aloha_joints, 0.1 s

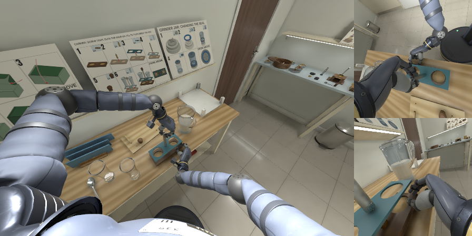R joints 38 -3 -114 50 -37 -70 -172, 528 79 32, 66 56 -50, 73 -63 26, 14, tips 16 32 124, 23 61 126, 7 62 125, -10 40 66, -21 39 60. L joints 85 41 -108 96 94 -55 -35, 489 164 215, -1 34 -94, -5 94 34, 11, tips 16 -33 124, 24 -57 125, 6 -61 126, -10 -42 56, -22 -42 50. Torso joints 918. Base. Head 11 48. Camera 123 16 778, 66 13 -74, 20 -98 0
[1.491, 0.720, -1.880, 1.684, 1.642, -0.966, -0.606, 0.12, 0.016, -0.033, 0.124, 0.024, -0.057, 0.125, 0.006, -0.061, 0.126, -0.010, -0.042, 0.056, -0.022, -0.042, 0.050, 0.666, -0.053, -1.982, 0.869, -0.653, -1.217, -3.000, 0.15, 0.016, 0.032, 0.124, 0.023, 0.061, 0.126, 0.007, 0.062, 0.125, -0.010, 0.040, 0.066, -0.021, 0.039, 0.060, 0.918, 0.000, 0.000, 0.000, 0.200, 0.834]

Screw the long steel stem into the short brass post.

[1.478, 0.680, -1.861, 1.615, 1.753, -1.058, -1.030, 0.00, 0.015, -0.042, 0.121, 0.023, -0.053, 0.124, 0.006, -0.057, 0.124, -0.010, -0.043, 0.056, -0.022, -0.042, 0.050, 0.657, -0.062, -1.988, 0.833, -0.648, -1.187, -2.990, 0.22, 0.005, 0.026, 0.124, 0.023, 0.061, 0.126, 0.005, 0.063, 0.127, -0.010, 0.040, 0.066, -0.021, 0.039, 0.060, 0.918, 0.000, 0.000, 0.000, 0.200, 0.834]
